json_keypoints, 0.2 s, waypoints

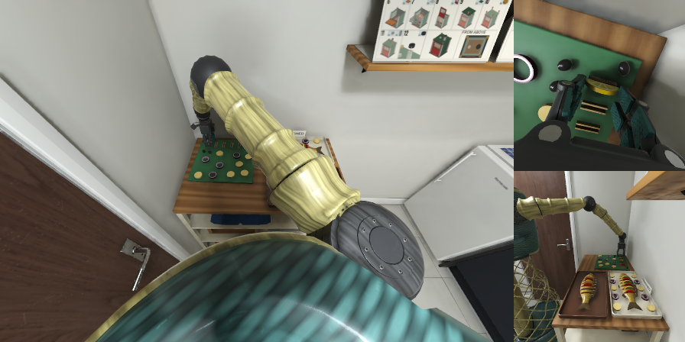R 954 -378 44, 1 0 -100, 72 -69 0, 55. Base. Head -40 51. Camera 109 -50 790, 49 -41 -77, -65 -76 0
{"arm": {"points": [952.4, -378.6, 164.1, 926.3, -352.0, 43.9, 981.0, -404.0, 44.3]}, "base": [0.0, 0.0, 0.000], "head": [-0.703, 0.881]}

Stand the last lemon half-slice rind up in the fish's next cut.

{"arm": {"points": [927.6, -388.8, 215.8, 901.7, -362.4, 95.6, 956.2, -414.3, 96.0]}, "base": [0.1, 0.0, 0.000], "head": [-0.699, 0.881]}
